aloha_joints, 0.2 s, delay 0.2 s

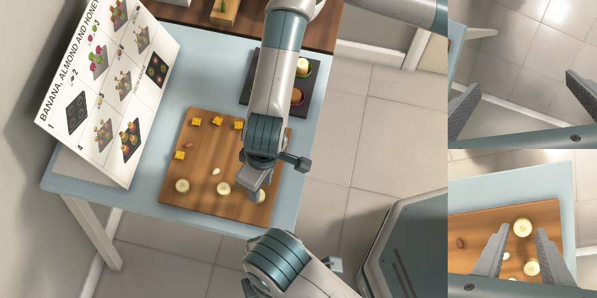R joints 102 38 -112 102 -84 74 -70, 607 -208 60, 0 0 -100, 74 67 0, 40. L joints 107 18 -92 73 104 -98 56, 688 79 260, 0 0 -100, 0 100 0, 128. Torso joints 595. Base. Camera 802 283 1307, -10 -44 -89, -96 27 -2
[1.860, 0.306, -1.599, 1.273, 1.815, -1.707, 0.981, 1.00, 1.783, 0.659, -1.959, 1.788, -1.460, 1.287, -1.223, 0.31, 0.595, 0.000, 0.000, 0.000]

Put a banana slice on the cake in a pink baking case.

[1.860, 0.306, -1.599, 1.272, 1.815, -1.707, 0.981, 1.00, 1.756, 0.656, -1.966, 1.780, -1.484, 1.267, -1.222, 0.31, 0.595, 0.000, 0.000, 0.000]
